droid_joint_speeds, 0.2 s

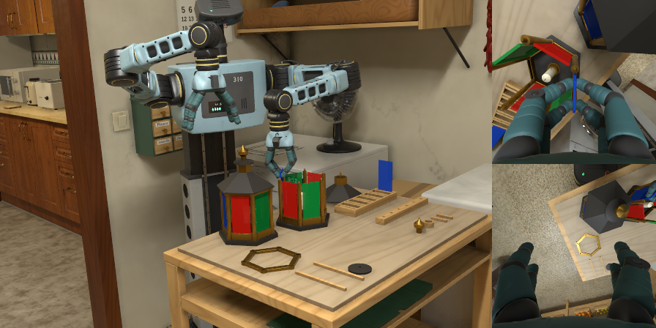R joints 116 39 -97 78 -72 104 130, 524 -219 374, 0 0 -100, 0 100 0, 112, tips 19 -66 131, 19 66 131, -19 66 131, -19 -66 131. L joints 94 27 -99 108 -89 82 -46, 406 42 168, 0 1 -100, -60 -80 -1, 0, tips 19 8 130, 19 -6 130, -19 -7 130, -19 8 130. Torso joints 759. Base. Camera 1912 -742 616, -89 39 -24, 42 91 -6

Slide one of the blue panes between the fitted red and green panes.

[0.00, 0.00, 0.00, 0.00, 0.00, 0.00, 0.00, 0.00, 0.000, 0.000, 0.000, 0.000, 0.000, 0.000, 0.000, 0.000, 0.000, 0.000, 0.000, 0.000, -0.04, -0.01, -0.03, -0.01, -0.05, -0.04, 0.00, 1.00, 0.000, 0.000, 0.000, 0.000, 0.000, 0.000, 0.000, 0.000, 0.000, 0.000, 0.000, 0.000, 0.000, 0.000, 0.000, 0.00]
